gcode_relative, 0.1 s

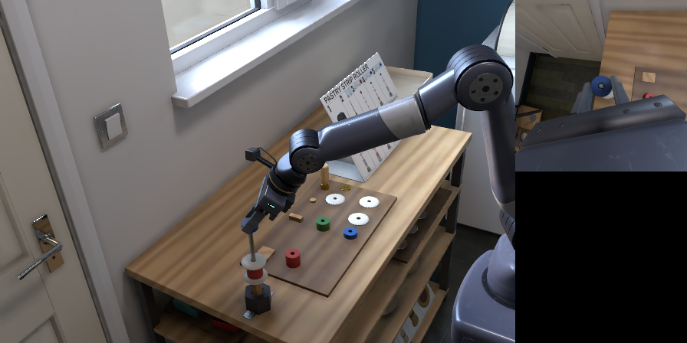R 581 280 254, 54 23 -81, 40 -92 1, 36. Base. Camera -26 1044 984, 51 -68 -53, -83 -55 -9

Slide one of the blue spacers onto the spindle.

G91 G1 X0.0 Y0.0 Z-13.8 A0.1 B0.2 C0.0 S26.2
